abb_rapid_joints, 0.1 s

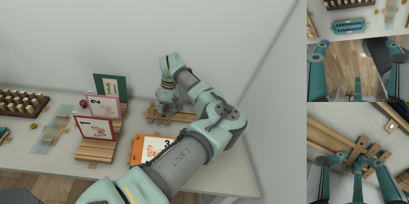R joints 73 72 -76 78 -128 105 86, 463 -556 31, 0 0 -100, 39 92 0, 20, tips 0 -36 147, 8 5 146, -8 5 147. L joints 123 32 -97 89 -107 127 -76, 484 165 328, 0 0 -100, 0 -100 0, 142, tips 0 82 147, 71 -41 147, -71 -41 147. Torso joints 295. Base. Camera 13 -316 595, 65 -26 -71, -32 -94 5
T_ROB_R: MoveAbsJ [73.4,71.5,-75.9,78.1,-128.1,105.3,85.6], vmax, fine, tool0;
T_ROB_R: g_MoveTo 20.4;
T_ROB_R: Set_thumb [0.0,-35.5,146.7];
T_ROB_R: Set_index [8.4,4.8,146.4];
T_ROB_R: Set_middle [-8.2,4.7,146.6];
T_ROB_L: MoveAbsJ [123.3,31.5,-96.6,88.8,-106.8,126.8,-76.5], vmax, fine, tool0;
T_ROB_L: g_MoveTo 142.1;
T_ROB_L: Set_thumb [0.0,82.0,146.6];
T_ROB_L: Set_index [71.1,-41.0,146.5];
T_ROB_L: Set_middle [-71.1,-41.0,146.5];
Set_torso [295.3];
Set_base [0.0,0.0,0.0];

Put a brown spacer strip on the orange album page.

T_ROB_R: MoveAbsJ [72.8,71.7,-75.8,77.9,-127.8,104.5,85.5], vmax, fine, tool0;
T_ROB_R: g_MoveTo 20.2;
T_ROB_R: Set_thumb [0.0,-34.9,146.0];
T_ROB_R: Set_index [8.4,4.9,146.4];
T_ROB_R: Set_middle [-8.4,5.0,146.8];
Set_base [-0.2,0.1,0.0];
